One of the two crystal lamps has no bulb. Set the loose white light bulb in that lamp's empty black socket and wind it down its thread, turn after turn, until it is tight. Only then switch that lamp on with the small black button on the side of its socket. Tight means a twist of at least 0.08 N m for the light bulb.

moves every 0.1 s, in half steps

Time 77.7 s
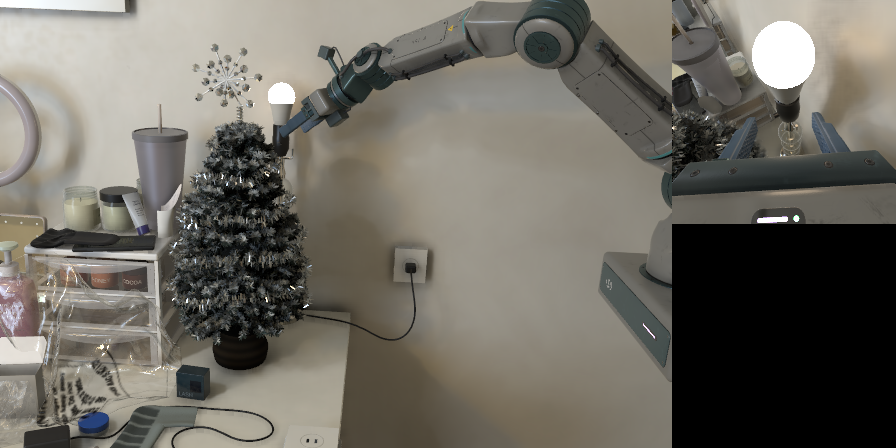C516 R481554609432560541551500586068e585498527

R549438444503514504540
R546438441504512505540
R537452454503510504530
R518474476
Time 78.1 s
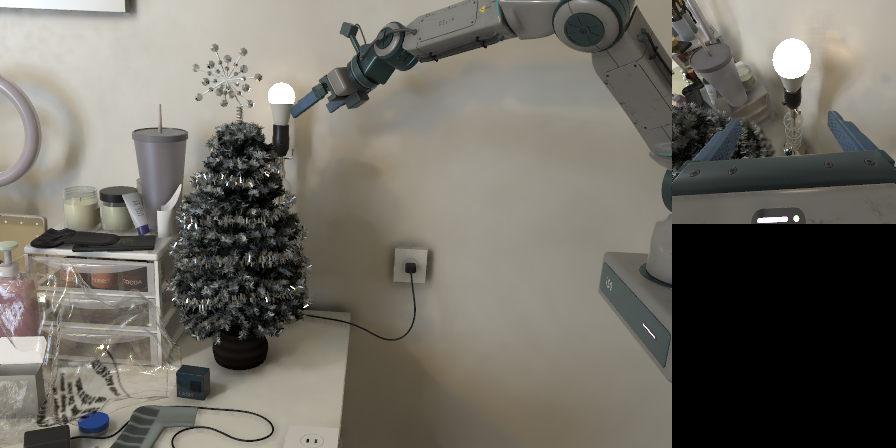C516 R491542597433557548559501581109e594492512

hold
hold
hold
hold
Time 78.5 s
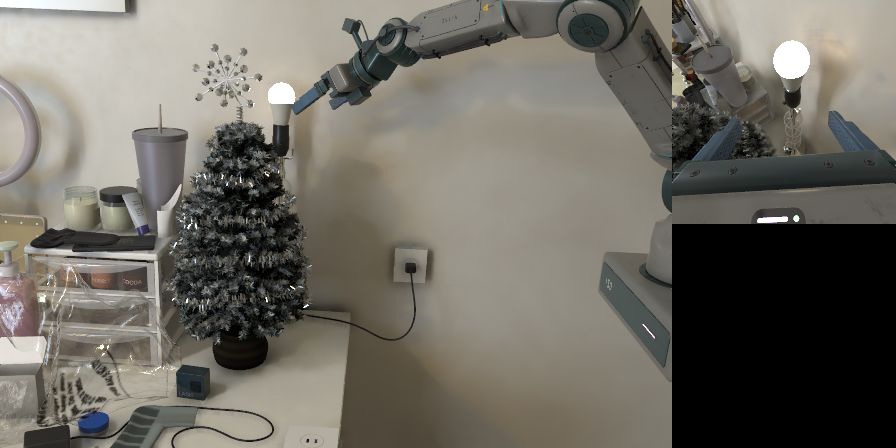C516 R491541597434557548559500580110e594492510

R500500500
hold
hold
hold
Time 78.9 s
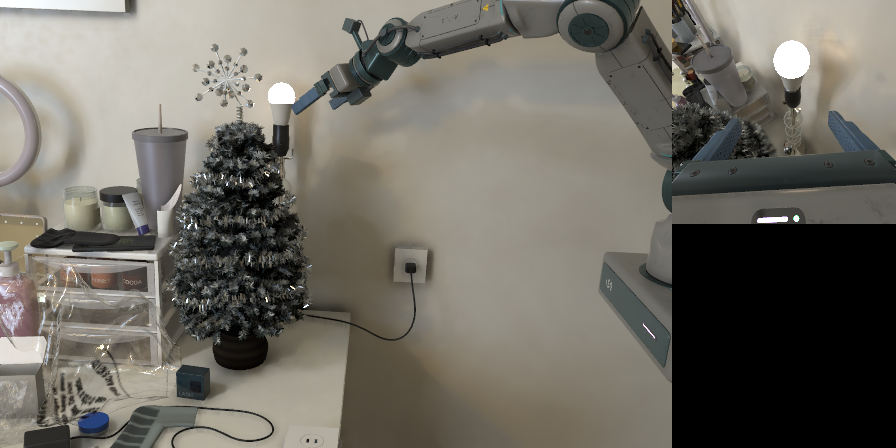C516 R491541597434557548559500581110e594492510

hold
hold
hold
hold
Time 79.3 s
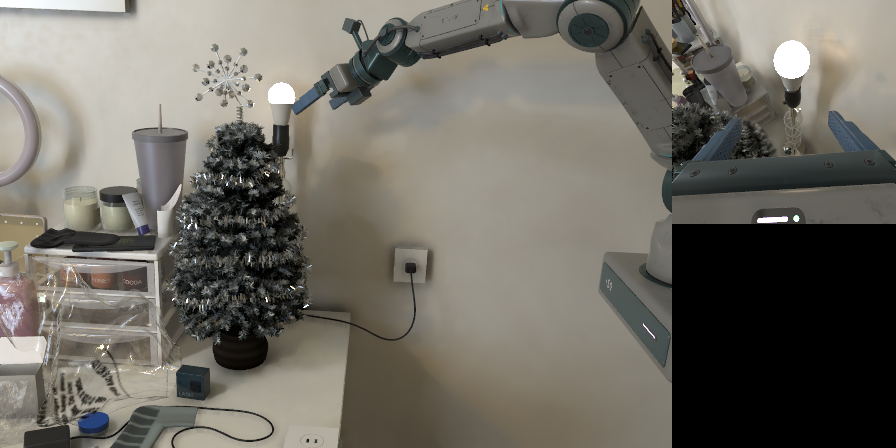C516 R491541597434557548559500581110e594492510

done
